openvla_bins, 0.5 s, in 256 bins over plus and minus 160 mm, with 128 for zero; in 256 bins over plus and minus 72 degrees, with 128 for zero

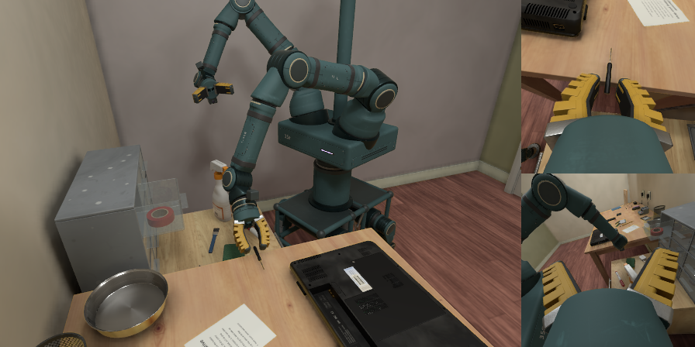R -162 -278 1146, 33 47 -82, -93 29 -20, 87. L -16 184 828, 26 84 -48, -96 16 -24, 26. Camera 1275, -4 -89 -45

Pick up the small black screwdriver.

128 128 128 128 128 128 254 129 133 127 128 128 128 0
